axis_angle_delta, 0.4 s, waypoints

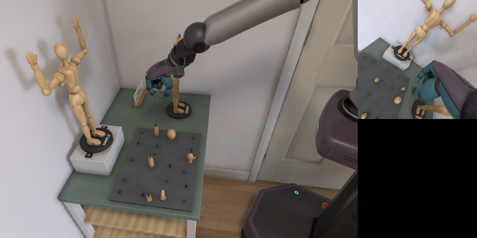R 618 270 277, 4 -8 -100, 94 33 2, 4, tips 15 34 124, 16 62 124, 6 43 73, -10 40 65, -22 39 59. Camera 218 763 745, 41 -62 -67, -84 -55 -1

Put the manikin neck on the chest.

position: -3.2 8.4 -5.7; rotation: 0.82 0.41 -0.40 2.2; gripper: 0.0; thumb: 0.0 0.1 0.0; index: 0.0 -0.2 0.0; middle: 0.0 0.0 -0.2; ring: 0.0 0.0 -0.1; little: 0.1 0.0 -0.1
